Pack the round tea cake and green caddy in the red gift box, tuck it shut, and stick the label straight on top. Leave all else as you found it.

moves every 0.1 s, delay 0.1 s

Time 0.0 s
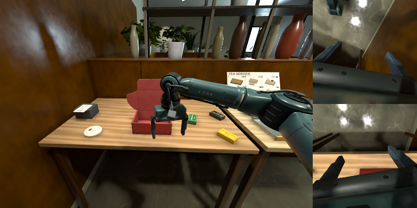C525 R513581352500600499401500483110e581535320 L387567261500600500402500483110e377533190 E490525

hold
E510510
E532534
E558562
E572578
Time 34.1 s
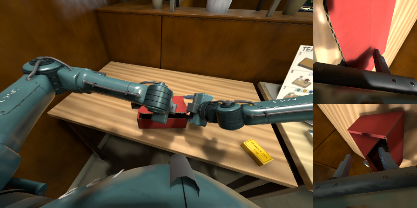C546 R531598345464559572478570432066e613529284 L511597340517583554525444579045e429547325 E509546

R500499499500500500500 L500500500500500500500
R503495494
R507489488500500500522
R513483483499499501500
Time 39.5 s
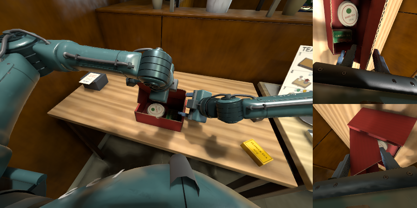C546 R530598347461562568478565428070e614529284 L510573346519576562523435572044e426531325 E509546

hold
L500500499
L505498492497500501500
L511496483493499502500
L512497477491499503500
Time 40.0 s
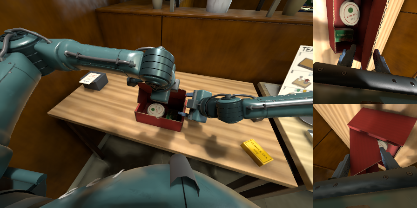C546 R530598347461562568478565428070e614529284 L512573343519578560523437574044e428531325 E509546

L509501474490499503500
L504510477493499502500
L500518482
L498524488
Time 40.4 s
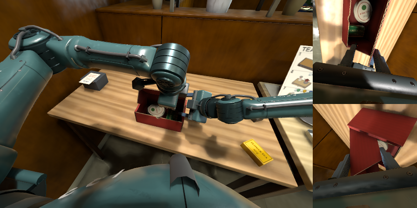C546 R530598347461561568478566428070e614530284 L515576333515585551524447581045e435531326 E509546

R500500500500500499500 L498526493500501500500e500510501
L499525497500501500500
R499500499501500500500 L500521500
L500514501500500500500
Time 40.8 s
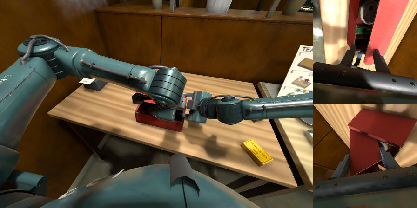C546 R530598347461561569479567429070e614531284 L514585331515584552524446581044e436535327 E509546

hold
hold
hold
R499499499500500500500 L502510503500499500500
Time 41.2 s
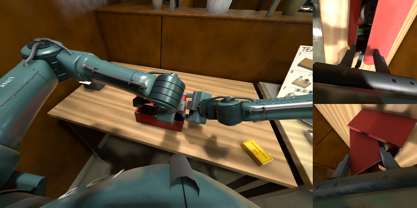C546 R530598347461560570479567429070e614531284 L514586331515584552524445580044e436536327 E509546

L503518506501498499500
R499500499501500500500 L504523510
R499501499502500499500 L505523512501500500500
L505519513
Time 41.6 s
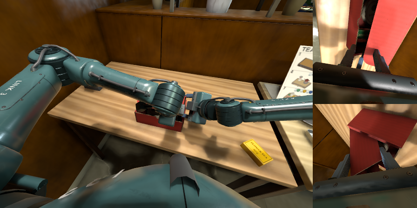C546 R530599347462559571479569431070e614533284 L516594335515582555521443580044e437541327 E509546

R499500499501500500500 L503513511
L496504500499500500500
L489496489
L485486488
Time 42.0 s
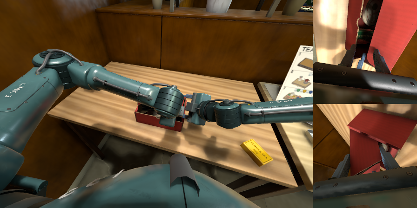C546 R530599347462559571479569431070e614533284 L516596335515583554522444580044e437542327 E509546

L485481493
L490486498
L496495500
hold
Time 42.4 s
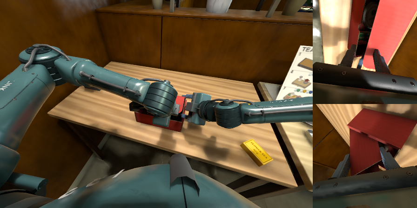C546 R530599347462559571479569431070e614533284 L511590332515583554522444580044e432539326 E509546

L499500501
hold
hold
R500500500500499500516
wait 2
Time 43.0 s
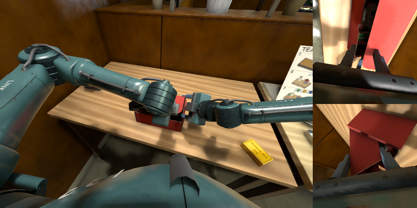C546 R530599347461559571479569431076e614533284 L511590333515583554522444580044e432539326 E509546

hold
hold
hold
R504495494
R509486485
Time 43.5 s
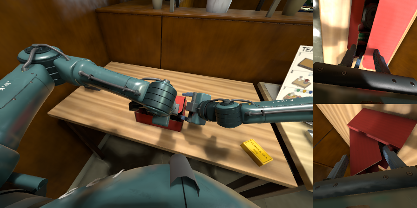C546 R530599346461559571479569431086e615532283 L511590333515583554522444580044e432539326 E509546

R517481486495502501514e511474481
R525483497485507503500
R526488507479510505500
R520493512480510506500e483452497
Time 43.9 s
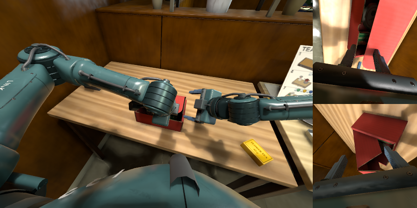C546 R537592342463565567475562426098e618522277 L511590333515583554522444580044e432539326 E509546

R515496513483509505500e476457503
R514497514484509503500e479469504
R515497515484510503500e490490504
R516497516482511505500e504513504
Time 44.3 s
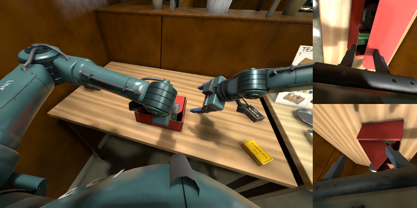C546 R545590348467578552460538417100e610505277 L511590333515583554522444580044e432539326 E509546

R517498516480512506500e512529506
R515498517478512508500e508533511
R507501520475514512500e497531519
R496506523473516517500e486530526
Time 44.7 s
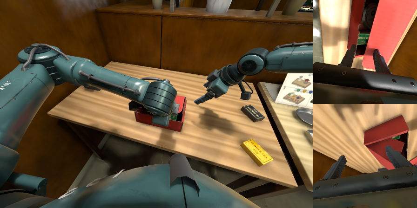C546 R551589355467588534443510418100e612515280 L511590333515583554522444580044e432539326 E509546

R480512523476517522500e481532528
R467516522479517526500e480538526
R460517522481517527500e480546522
R459518521482516526500e479554518 Le500500501
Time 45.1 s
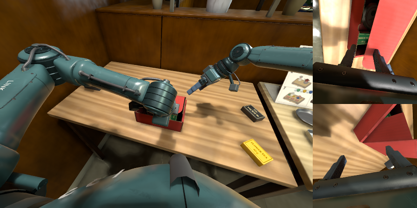C546 R544593364445582512430462439100e605529291 L511590333515583554522444580044e432539326 E509546

R460520515486514522500e481553512
R462520507490511517500e484542507 L500500500
R471516500495507509500e491523503 L498498500
R481511496498503503500e497511499 L497498501500501500500
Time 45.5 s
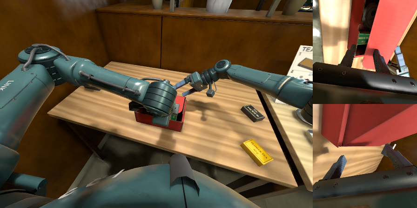C546 R524602370422562510439428466100e596552297 L511590333515583554522444580044e432539326 E509546

R490505495500501501500e501504499 L499504502e498498500
R496502496 L501511504
R500500496 L502514507
R500500496501499499500 L503513510
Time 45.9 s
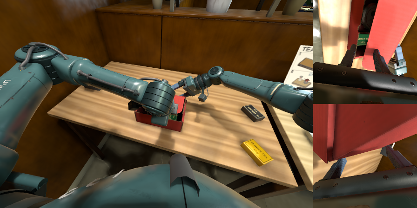C546 R521604368421561511440427467100e597552297 L510592334515583554522444580044e431539326 E509546

R500501497501498498500 L503510512499500501500
R499502497501496496500 L503509510498500501500
R499502496502495495500 L502510507497500501500
R498503496503494494500 L501511503
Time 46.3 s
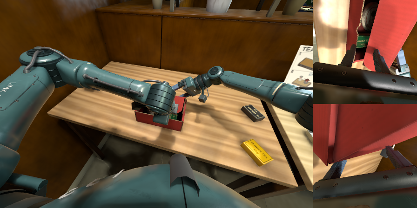C546 R521604367423563510438430464100e596551297 L511595338515583553523445580043e431541326 E509546

R498504495504493493500 L500512500498500500500
R498505495505493492500 L500514498
R498506494506493491500 L499515496500500500500
R498507494506494491500 L499514494
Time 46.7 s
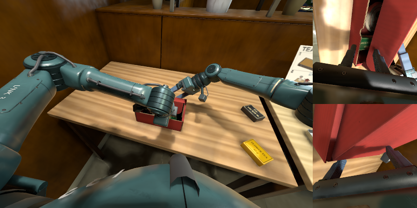C546 R520605366428569507436438455100e595549298 L511601338514585551523447582043e431544326 E509546

R499507495506494491500 L499511493
R499508495506495492500 L499507494
R499507496504497494500 L499502497
hold
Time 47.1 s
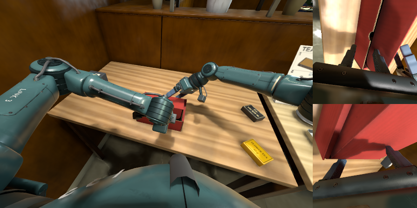C546 R520606365436576509433450445100e595545299 L510606335514585551523448582043e432547326 E509546

hold
L500496500
L498486494
L493474490502500499489
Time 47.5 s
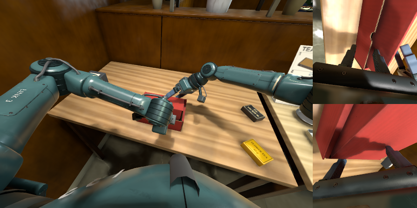C546 R520606365437577510433452444100e595545299 L510606333514585550523448582043e431546326 E509546

L475471497504500499500
L456475506507500498500e450482487
R500504499501499497500 L444481515509500497500
R500505500502498496500 L441487520509500497500
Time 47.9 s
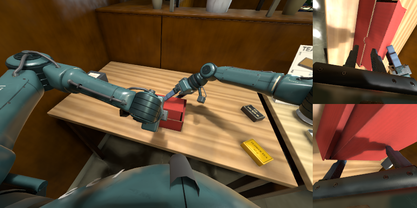C546 R519607364437577510433452444100e595545299 L500595333516582555522442579032e420541323 E509546

R500505500503498495500 L442492524509500497500
R500504501503498495500 L443494527509500498500
R501504501 L443497530509500498500
L444500532510500497500
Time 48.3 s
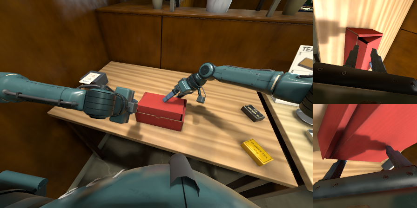C546 R519607365441580511432458440100e594544300 L472591344520571567520430568032e385541299 E509546

R501504500501500499500 L445502534510500497500
L446504535509500497500
L448506537510500497500
L449507538510500497500
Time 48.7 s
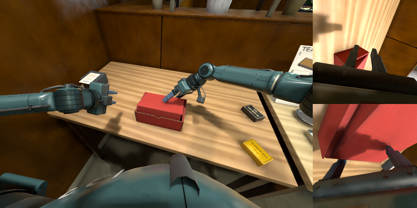C546 R519607365441580511432458440100e594544299 L451591357522561576517421559032e374542281 E509546

L450508538510500497500
L450507538510500497500
L451506538510500497500
L453505536509500497500
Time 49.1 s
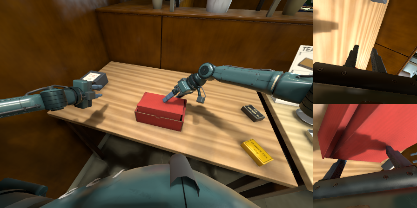C546 R520607364441580511432458440100e594544299 L428594373525548584514412546032e371543272 E509546

L466504526507500497500
L480503516504500498500
L487502511503500499500
L488501511503500499500
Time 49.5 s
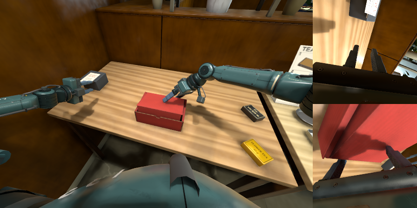C546 R520607364441580511432458440100e594544299 L413596385526539588511408537032e371544274 E509546

L488502510503500499500
L488501510503500499500
L488501510503500499500
L491501510503501499500
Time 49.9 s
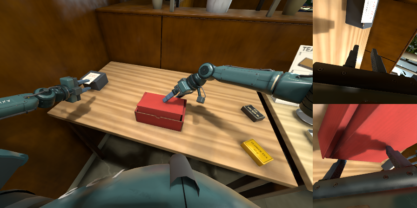C546 R519607364441580511432458440100e594544299 L406596390527534590510406533032e372549275 E509546

L497501509502502499500e503524497
L494501507502501499500e504529494
L486502504502498499500e504529491
L485501505
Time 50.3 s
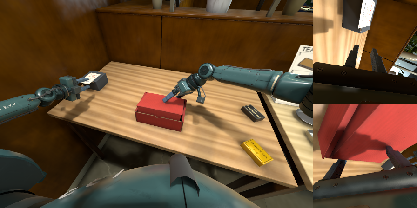C546 R519608364441580511432458440101e594544299 L405597393529532590510405530032e373557274 E509546

L489500506501499500500
L491500506502500500500
L491501505
L491501506502499500500
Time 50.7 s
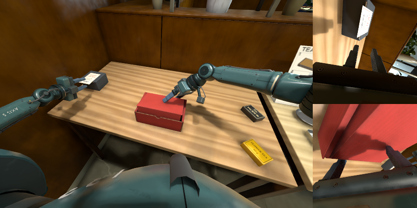C546 R519608364441580511432458440100e594544299 L399598395527530591508405529032e376569271 E509546

L492500506
L492502506502500500500
L493501506
L492502507501500499500
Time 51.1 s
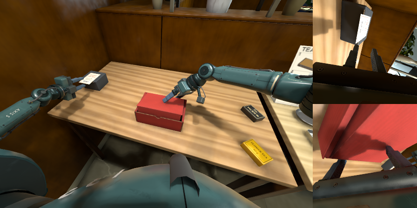C546 R520608364441580511432458440100e594544299 L395598397527527592508404526032e380575272 E509546

L487501510502500499500
L487502510503500499500
hold
hold
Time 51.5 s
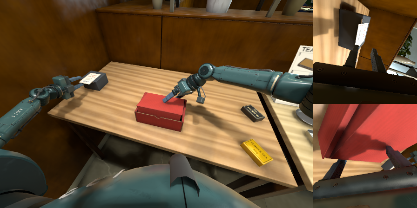C546 R520608364441580511432458440100e594544299 L391599401528524593507403523032e384580275 E509546

L499500500
hold
hold
R501505501503499496500 L498508501502500499500
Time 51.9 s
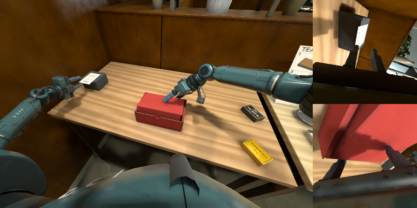C546 R519608364441580511432458440100e594544299 L390599401528524593507403523032e384581275 E509546

R501507501506498492500 L496515501504501499500
R500508502509497490500 L495518501504501499500
R500507502509497490500e494485503 L496514502503500499500
R501506502508498492500e494485503 L501508509502500499500
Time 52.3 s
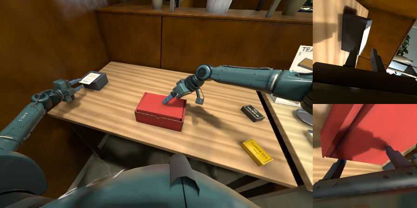C546 R520610365449584517430471434100e593540300 L389605401529519594506402518032e391589277 E509546

R501505502506499494500e496491502 L505503517
R501504501503500496500e497494501 L506500518
Re498498501 L505500514
R501504501 L502501508
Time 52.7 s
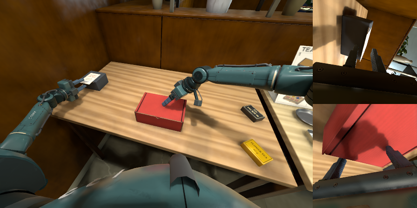C546 R520611365454586522430480432101e592537301 L390606407529517594505401516032e395589283 E509546

hold
hold
L500500500500500500468
hold
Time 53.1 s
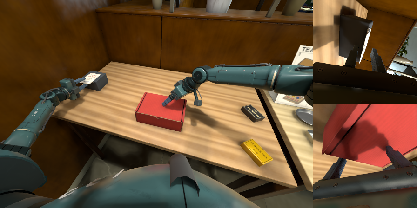C546 R520611365454586521430480432101e592537301 L391606408529517594505401517030e396589285 E509546

L500500501
hold
hold
hold
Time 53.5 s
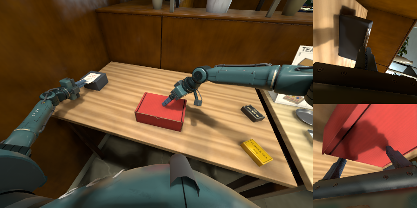C546 R520611365454586521430480432101e592537301 L391606409529517594505401516000e396589285 E509546

hold
hold
L500501501
hold
hold
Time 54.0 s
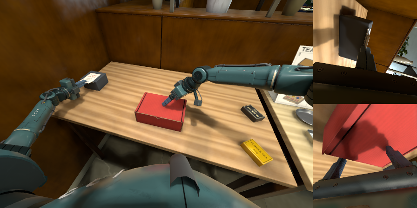C546 R520611365454586521430480432101e592537301 L391606409529517594505401516000e396589285 E509546

R503497502 L511492496504500501500
R506489504500501499460 L523481490509499502500
R509476505499504500460 L538471481514498502500
R509468505496508500460 L546462474518496501500
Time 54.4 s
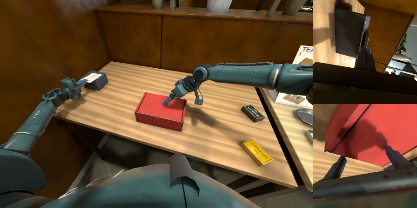C546 R521608366455587522429480433090e593535300 L397601406528510596507401508000e396593277 E509546

R503473503491515502460e496480500 L553463467517494499500
R495483499486523504460 L555465464514492497500
R491489496483527504460 L559472462510493494500
R490490496483527504460 L561480461506494493500
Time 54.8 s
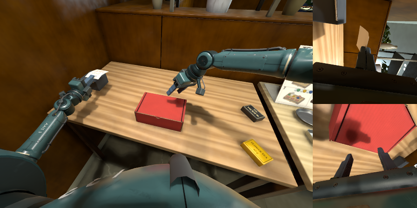C546 R522597367457588520415468458054e590527300 L420586392519488597506401487000e394597264 E509546

R490490496483527504460 L563490462501496493500
R490490496484527504460e488487502 L565497464497498494500
R492491496485524504500e488487502 L566503466494500495500
R493492497488520503500 L567506468493503497500
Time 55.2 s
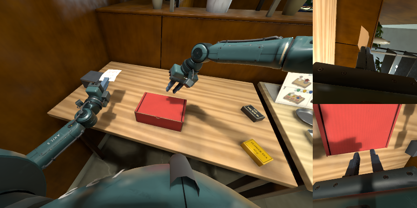C546 R517593365460590515409459503018e585522301 L448583376512487598497401487000e397600262 E509546

R495494498492514502500 L568509469492505499500e525516509
R496497499495508501500 L569510469491506500500e530517510
R499499500497504501500 L569510468491506502500e535518509
L568510468492507503500
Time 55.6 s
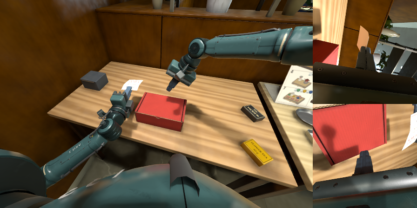C546 R515591364460591512413458525000e583520301 L478587362519499598495400500000e410608266 E509546

L562508470494506504500
L553506473495505504500
L538504480497503503500
L524503488498502502500
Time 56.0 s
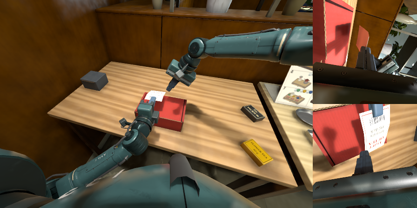C546 R515591364459591512413458525000e583520301 L500591351525508596501400508000e424613267 E509546

L511502494
hold
L500500500
hold
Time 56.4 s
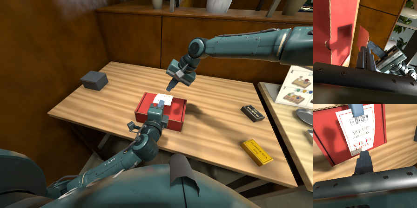C546 R515591364459591512413458525000e583520301 L507592347526511596503401510000e429614266 E509546

hold
R498505500 L497505500
R497512500 L494511500
R496521500500499500500 L495515500
